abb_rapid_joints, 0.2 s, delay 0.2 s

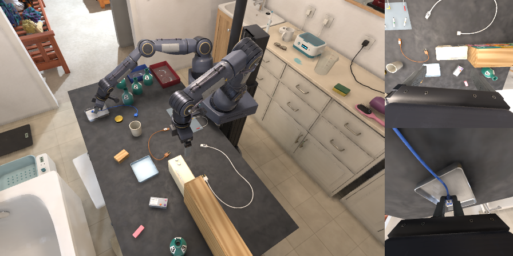R joints 2 82 6 39 -53 38 45, 774 -192 27, 48 -13 -86, 27 96 0, 17. L joints 18 15 -3 81 -18 78 -18, 435 431 330, 0 0 -100, 0 100 0, 110. Torso joints 572. Base. Camera 629 931 1093, -27 -56 -78, -92 39 4
T_ROB_R: MoveAbsJ [1.8,81.7,5.9,38.9,-52.8,37.8,44.9], vmax, fine, tool0;
T_ROB_R: g_MoveTo 17.2;
T_ROB_L: MoveAbsJ [17.7,14.6,-3.0,81.1,-18.3,77.6,-17.7], vmax, fine, tool0;
T_ROB_L: g_MoveTo 110.0;
Set_torso [572.2];
Set_base [0.0,0.0,0.0];

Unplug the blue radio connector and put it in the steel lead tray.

T_ROB_R: MoveAbsJ [1.9,82.9,5.9,37.6,-52.7,37.9,44.4], vmax, fine, tool0;
T_ROB_R: g_MoveTo 40.2;
T_ROB_L: MoveAbsJ [17.7,14.7,-3.0,81.1,-18.3,77.6,-17.7], vmax, fine, tool0;
Set_base [0.1,-0.1,0.0];
